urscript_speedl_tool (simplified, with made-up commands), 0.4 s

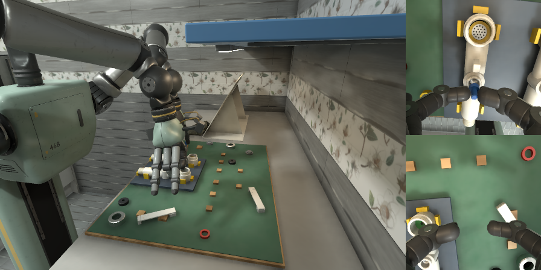R -66 300 488, 19 98 -11, -21 -7 -97, 29, tips 0 -24 129, 23 99 132, 0 22 131, -23 103 129. L -101 326 679, 0 100 0, -20 0 -98, 6, tips 0 13 129, 23 -82 143, 0 -11 131, -23 -82 143. Base. Camera 397, -1 37 93, 100 2 0

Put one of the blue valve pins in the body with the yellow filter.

right: speedl(in_tool([0.000, 0.000, 0.000, 0.00, 0.00, 0.00]), a=5)
right: rq_move(198)
right: set_thumb([0.000, 0.000, 0.000])
right: set_index([0.000, 0.000, 0.000])
right: set_middle([0.000, 0.000, 0.000])
right: set_ring([0.000, 0.000, 0.000])
left: speedl(in_tool([-0.001, -0.001, 0.017, 0.00, 0.00, 0.00]), a=5)
left: rq_move(255)
left: set_thumb([0.000, 0.000, 0.000])
left: set_index([0.000, 0.000, 0.000])
left: set_middle([0.000, 0.000, 0.000])
left: set_ring([0.000, 0.000, 0.000])
set_base([0.000, 0.000, 0.000])
